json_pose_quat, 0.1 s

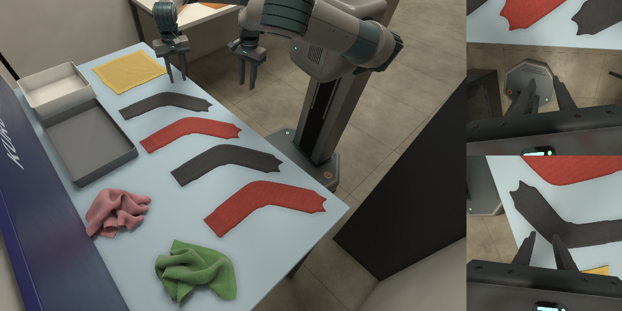R 592 -248 108, 0 1 -100, 98 -17 0, 40. L 360 -69 109, 0 0 -100, 37 -93 0, 40. Base. Camera 854 676 765, -31 -54 -79, -87 50 0
{"right": {"position": [0.592, -0.248, 0.108], "rotation": [0.003, -0.766, -0.642, -0.001], "gripper": 0.040}, "left": {"position": [0.360, -0.069, 0.109], "rotation": [0.002, -0.982, -0.191, 0.000], "gripper": 0.040}, "base": [0.000, 0.000, 0.000]}

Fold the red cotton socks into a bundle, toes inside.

{"right": {"position": [0.592, -0.247, 0.108], "rotation": [0.002, -0.766, -0.643, 0.000]}, "left": {"position": [0.360, -0.069, 0.110], "rotation": [0.001, -0.982, -0.191, 0.001]}, "base": [0.045, -0.011, 0.104]}
